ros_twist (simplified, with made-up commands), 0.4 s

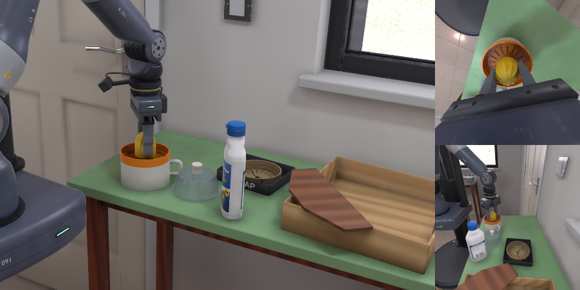R 106 405 803, 0 0 -100, -77 64 0, 46. Base. Camera 867 -544 1277, -48 80 -36, 85 53 4

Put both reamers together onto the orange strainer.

twist: {linear: {x: 0.000, y: -0.001, z: -0.030}, angular: {x: 0.00, y: 0.00, z: 0.00}}
gripper: {position: 0.041}
cmd_vel: {linear: {x: 0.000, y: 0.000}, angular: {z: 0.000}}
